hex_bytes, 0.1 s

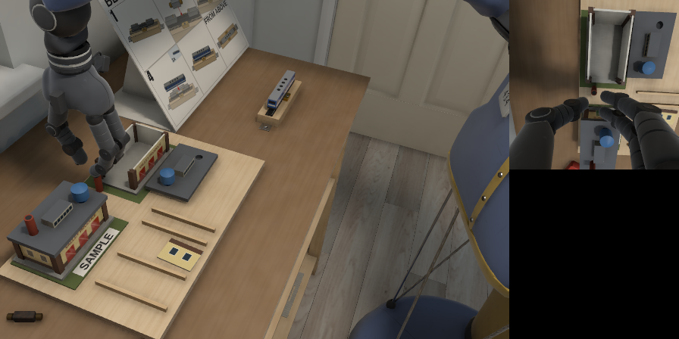R -241 567 642, -1 100 0, 93 0 -37, 18, tips 0 -21 177, 15 20 178, -15 19 178. Camera 667, 4 67 74, 100 -6 0

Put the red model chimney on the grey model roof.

800801875800800800E1D800800800800800800800800800
